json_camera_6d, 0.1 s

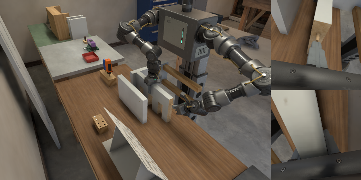R 118 6 1345, 1 81 59, -85 31 -42, 35. L 238 104 1173, -43 6 90, 85 -32 42, 0. Base. Camera 937, -1 -81 -59
{"right": {"position": [0.118, 0.006, 1.345], "rotation": [0.525, 0.499, -0.690, -0.851, 0.314, -0.420], "gripper": 0.035}, "left": {"position": [0.238, 0.104, 1.173], "rotation": [-0.309, -0.947, -0.088, 0.848, -0.316, 0.425], "gripper": 0.000}, "base": [0.000, 0.000, 0.000]}

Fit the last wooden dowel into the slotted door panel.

{"right": {"position": [0.120, 0.006, 1.344], "rotation": [0.521, 0.500, -0.692, -0.853, 0.313, -0.417], "gripper": 0.025}, "left": {"position": [0.236, 0.101, 1.177], "rotation": [-0.308, -0.947, -0.087, 0.848, -0.315, 0.426], "gripper": 0.000}, "base": [0.000, 0.000, 0.000]}
